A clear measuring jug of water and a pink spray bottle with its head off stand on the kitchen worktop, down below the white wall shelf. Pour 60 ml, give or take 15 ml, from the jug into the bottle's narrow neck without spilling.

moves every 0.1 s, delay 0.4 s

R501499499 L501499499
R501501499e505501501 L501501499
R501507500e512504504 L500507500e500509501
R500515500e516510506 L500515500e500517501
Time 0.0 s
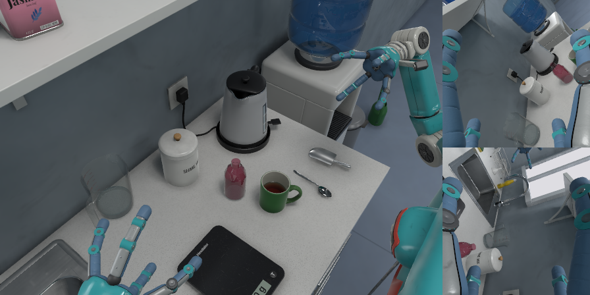C547 R575626414425507434438459567126t500427623i572500623m500572623r428500623e645678415 L472618310536507593593506463126t500573623i573500623m500427623r427500623e497662229

R500521500e516515505 L501521500e501522501
R501524500e515517502 L501524500e502524500
R501522499e511517502 L501522499e501522500
R501520499e508517502 L501520499e500521500
R500519500e507517503 L500519500e500521501
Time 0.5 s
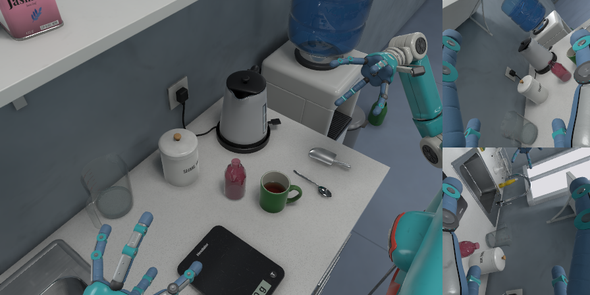C547 R575631414425507434438460567126t500427623i572500623m500572623r428500623e650680416 L472623310536507593593506463126t500573623i573500623m500427623r427500623e498666229

R500519500e506517503 L500519500e500521501
R501518500e506517503 L500518499e499520500
R501517499e507516504 L501517499e499520500
R501514499e506514506 L501513500e497518501
Re505508505 L501506500e497511501
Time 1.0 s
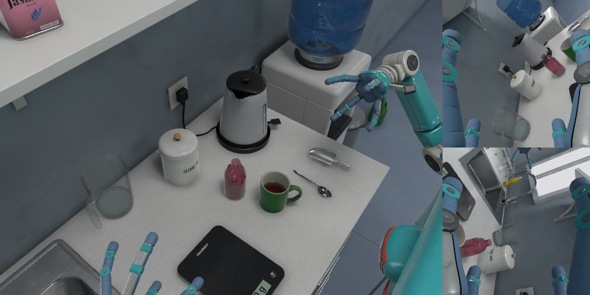C547 R575645414425507434438460567126t500427623i572500623m500572623r428500623e656692418 L472637310536507593593506463126t500573623i573500623m500427623r427500623e498681229

hold
hold
hold
hold
R500500500
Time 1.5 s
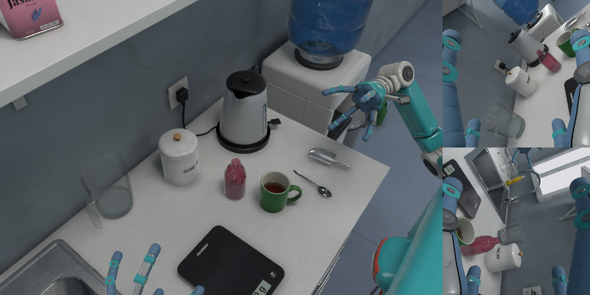C547 R575651414425507434438460567126t500427623i572500623m500572623r428500623e659697420 L472642310536507593593506463126t500573623i573500623m500427623r427500623e497688230

Le500495491
Le500486478
Le500479471
L501499499e500476472
Le500475475
Le500473477
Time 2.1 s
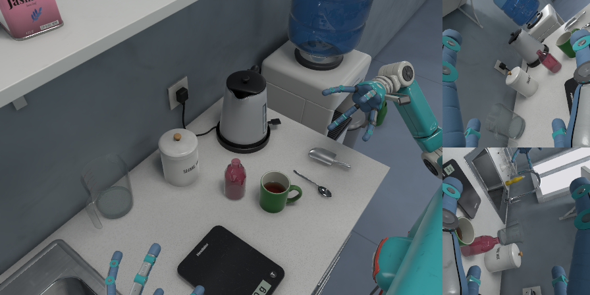C547 R575651414425507434438460567126t500427623i572500623m500572623r428500623e659697420 L472642310536507593593506463126t500573623i573500623m500427623r427500623e497687228

Lt500497500i496500500m500504500r504500500e501474480
L499501501500498499500t500488500i488500500m500512500r512500500
L498503504501496497500t500488500i488500500m500512500r512500500
L496506509501492495500t500490500i489500500m500511500r511500500
L494508513501488493500t500493500i489500500m500511500r511500500
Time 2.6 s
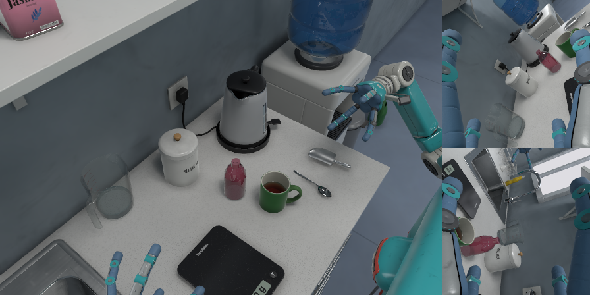C547 R575651414425507434438460567126t500427623i572500623m500572623r428500623e659697420 L472642310536507593593506463126t500573623i573500623m500427623r427500623e497674214

L494510515502485492500t500494500i489500500m500511500r511500500
L493512517502484491500t500495500i489500500m500511500r511500500
L492512518502483490500t500495500i489500500m500511500r511500500
L492512519501483490500t500493500i489500500m500511500r511500500
L492512518501483491500t500492500i488500500m500512500r512500500
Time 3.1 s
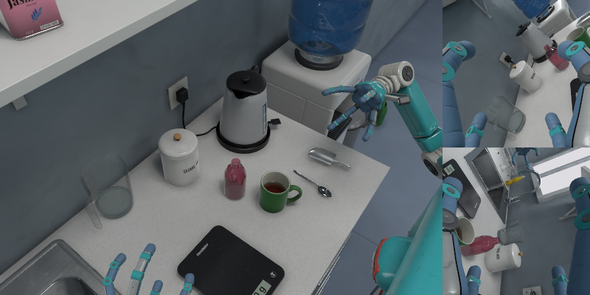C547 R575651414425507434438460567126t500427623i572500623m500572623r428500623e659697420 L469646314523503597597498477101t500558624i556500624m500444624r444500624e500673210

L492511518502483491500t500491500i488500500m500512500r512500500
L494510518502485491500t500491500i488500500m500512500r512500500
L495509516502487492500t500491500i494500500m500506500r506500500
L494508514502487492500t500488500i494500500m500506500r506500500e481450512
L491509514501485492500t500488500e482463517
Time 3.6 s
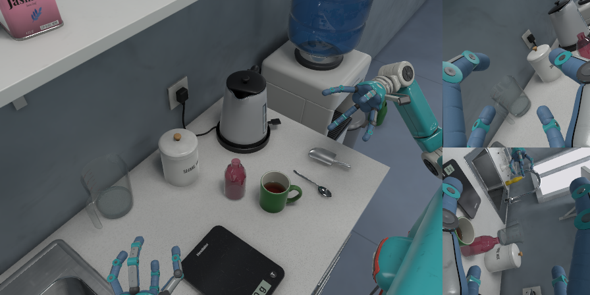C547 R575651414425507434438460567126t500427623i572500623m500572623r428500623e659697420 L464652324495499600598482505078t500549624i542500624m500458624r458500624e500670208

L490511514500484492500t500495498i490500497m500510497r510500497e484482521
L491513516501484491500t500497500i498500500m500502500r502500500e484496525
L492513518501484490500t500497500
L492513519501483490500i503500501m500497501r497500501
L492512519501483491500
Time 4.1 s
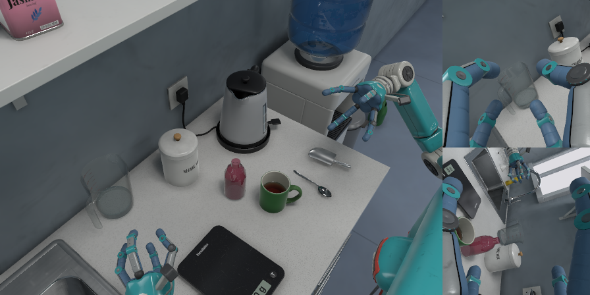C547 R575651414425507435438460567126t500427623i572500623m500572623r428500623e659697420 L460658333468498595590467530051t500534624i531500624m500469624r469500624e491648212

L491512519501483491500
L491511519501483490500
L491511519502483490500
L491511519502483491500
L491511519501483491500
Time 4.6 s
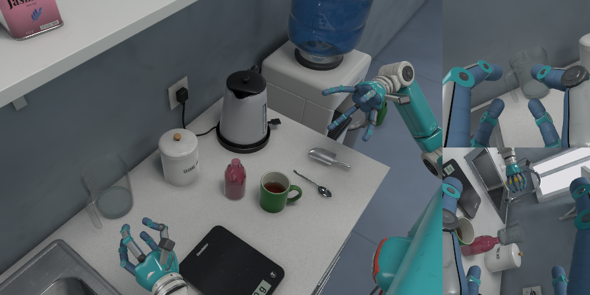C547 R575651414425507434438460567126t500427623i572500623m500572623r428500623e659697420 L454665342441504580569452553044t500529623i528500623m500472623r472500623e483651228

L491511520501483490500
L491511520502483490500
L490512519502483491500
L484519520502483491500
L479526521501485492500
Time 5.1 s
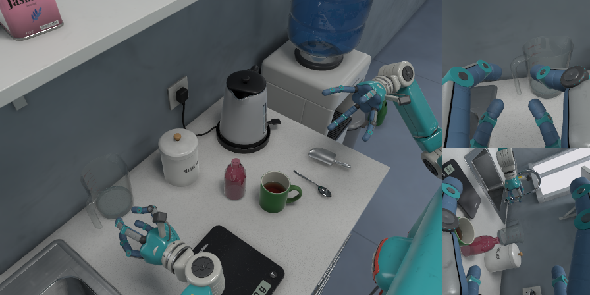C547 R575651414425507435438460567126t500427623i572500623m500572623r428500623e659697420 L448672352420515558539440569044t500528623i529500623m500471623r471500623e479660250

L476530518501490494500
L476529513501495497500
L480523507
L487515503
L495506501500500500500
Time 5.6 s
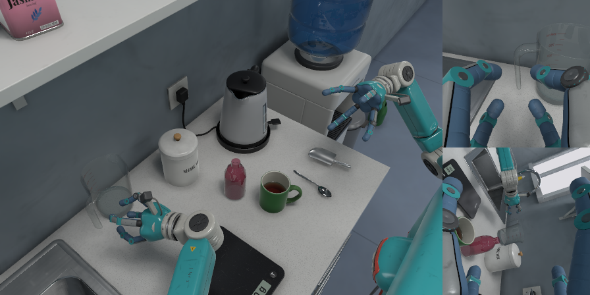C547 R575651414425507435438460567126t500427623i572500623m500572623r428500623e659697420 L440683363410528532505433574044t500528623i529500623m500471623r471500623e483667274

L499501500
hold
hold
hold
L501498499
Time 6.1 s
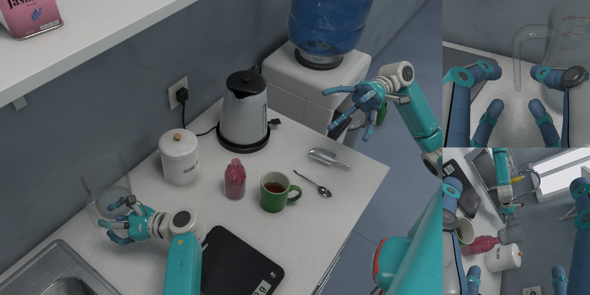C547 R575651414425507434438460567126t500427623i572500623m500572623r428500623e659697420 L431694367409531528500433574044t500528623i529500623m500471623r471500623e486670281

L499498499
L497499500
L493500502
L490500504500501500500
L487501504
L486502504
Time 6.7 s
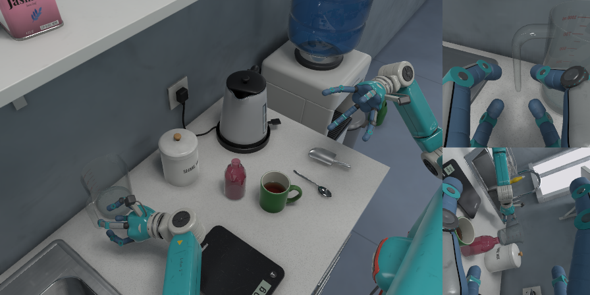C547 R575651414425507434438460567126t500427623i572500623m500572623r428500623e659697420 L430694367409531528500433574044t500528623i529500623m500471623r471500623e486670281

L486502504
L487502504
L489502504
L492502502
L496500501
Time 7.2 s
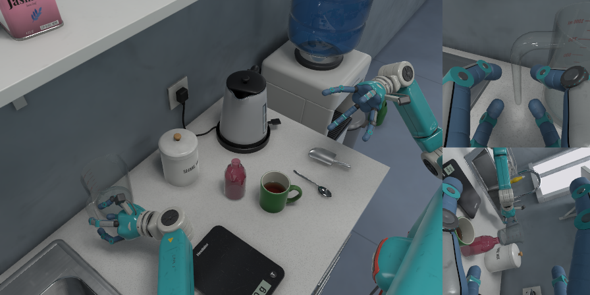C547 R575651414425507434438460567126t500427623i572500623m500572623r428500623e659697420 L423696369409531529501433574044t500528623i529500623m500471623r471500623e487669284

L499499500
hold
hold
Lt500495500i495500500m500505500r505500500
hold
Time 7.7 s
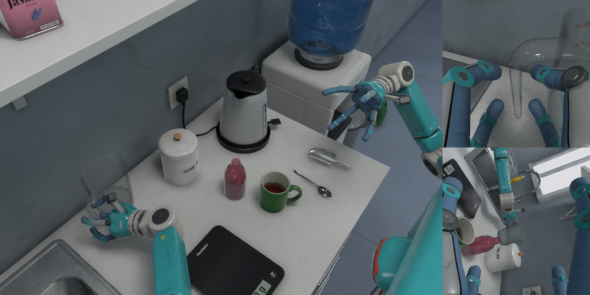C547 R575651414425507434438460567126t500427623i572500623m500572623r428500623e659697420 L419697371409531529501433574044t500528623i529500623m500471623r471500623e489669287

Lt500495500i495500500m500505500r505500500
Lt500494500i495500500m500505500r505500500
Lt500495500i495500500m500505500r505500500
Lt500495500i495500500m500505500r505500500
Lt500495500i494500500m500506500r506500500
Lt500495500i494500500m500506500r506500500
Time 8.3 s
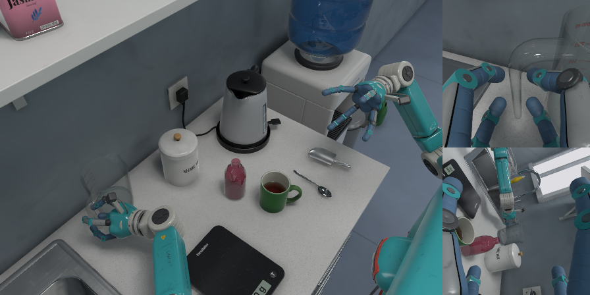C547 R575651414425507434438460567126t500427623i572500623m500572623r428500623e659697420 L419697371409531529501433574034t500523623i524500623m500476623r476500623e489669288

Lt500495500i494500500m500506500r506500500
Lt500495500i494500500m500506500r506500500
Lt500495500i494500500m500506500r504500500
Lt500499499i497500499m500502499r503500499
Lt500490494i485500491m500514491r515500491
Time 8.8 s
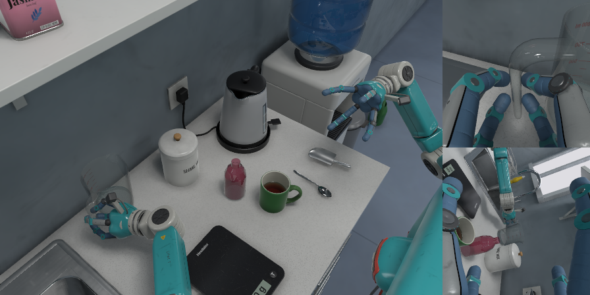C547 R575651414425507434438460567126t500427623i572500623m500572623r428500623e659697420 L419697371409531529501433574019t500515623i517500624m500483624r483500624e489669287

Lt500482488i473500481m500526482r527500481
Lt500476483i466500473m500532474r534500473
Li468500475m500531476r532500475
L501497500t500479485i469500476r531500476
L501495500
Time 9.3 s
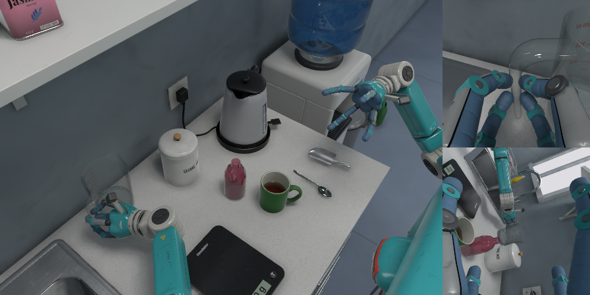C547 R575651414425507434438460567126t500427623i572500623m500572623r428500623e659697420 L419697371409531529500433574012t500512623i513500623m500487623r486500623e489669287

L501492500
L501489499
L502486498
L504484497
L506484496
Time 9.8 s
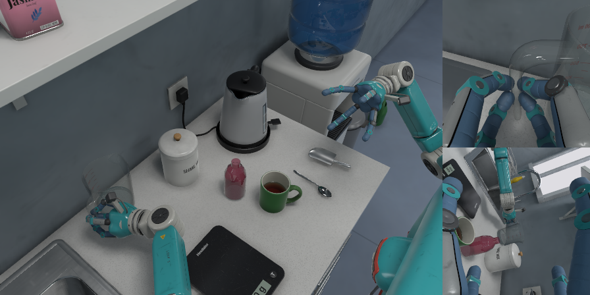C547 R575651414425507434438460567126t500427623i572500623m500572623r428500623e659697420 L419697371409531529500433574009t500511622i512500622m500488622r488500622e489669288

L506486495
L506490495
L505493496
L503495497
L502496499502500500500
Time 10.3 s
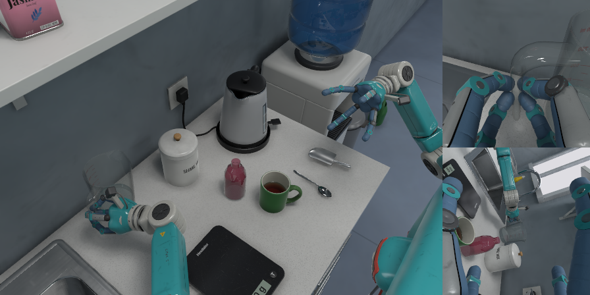C547 R575651414425507434438460567126t500427623i572500623m500572623r428500623e659697420 L420690370409531529501433575010t500511622i512500622m500488622r488500622e487666285

hold
hold
hold
L501498499
hold
